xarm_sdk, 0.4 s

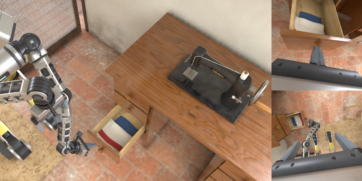R 465 20 1028, 0 0 -100, 0 -100 0, 110. L 460 169 385, 34 69 -64, 94 -25 23, 0. Camera 951 -163 2006, -29 42 -86, 77 63 5
right.set_servo_cartesian([465.0, 20.2, 1027.7, 180.0, 0.0, 0.0])
right.set_gripper_position(850)
left.set_servo_cartesian([459.8, 168.5, 384.7, 160.4, -47.0, 90.0])
left.set_gripper_position(0)

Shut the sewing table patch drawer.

left.set_servo_cartesian([460.6, 217.9, 380.6, 160.3, -47.0, 90.2])
